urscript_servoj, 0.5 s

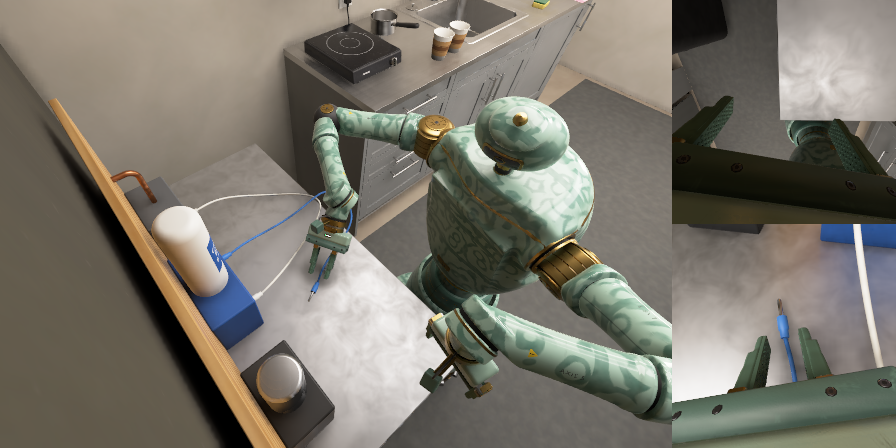R joints 101 50 -95 126 -144 58 32, 537 -94 42, 53 47 -71, 67 -74 0, 33. L joints 159 51 -127 112 164 -112 86, 430 267 195, -12 0 -99, 0 -100 0, 110. Torso joints 209. Base. Camera 715 324 869, -28 -53 -80, -89 45 2
servoj([1.7544, 0.8776, -1.6647, 2.1968, -2.5133, 1.0115, 0.5535]) # right
rq_move(177) # right
servoj([2.7777, 0.8905, -2.2233, 1.9587, 2.8576, -1.9461, 1.4943]) # left
rq_move(0) # left
set_torso([0.209])
set_base([0.000, 0.000, 0.0000])

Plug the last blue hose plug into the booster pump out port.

servoj([1.6845, 0.8077, -1.6707, 2.1242, -2.6007, 1.0001, 0.6002]) # right
set_base([0.000, 0.000, 0.0004])
